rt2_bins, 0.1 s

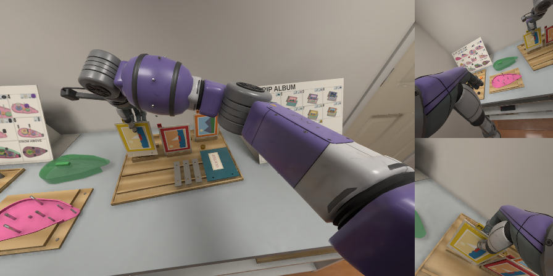R 650 -25 172, 1 2 -100, 95 -32 0, 0, tips 16 40 124, 21 55 126, 4 55 125, -13 54 122. L 290 380 362, 0 0 -100, -100 0 0, 96, tips 15 12 123, 21 -106 124, 4 -106 125, -13 -107 122. Base. Head -29 39. Camera 177 -42 449, 68 -38 -63, -49 -87 0

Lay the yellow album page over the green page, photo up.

0 123 122 142 143 135 115 255 128 128 128 128 128 128 128 128 128 128 128 128 128 128 128 128 128 128 0 128 128 128 128 128 128 128 128 128 128 128 128 128 128 128 128 128
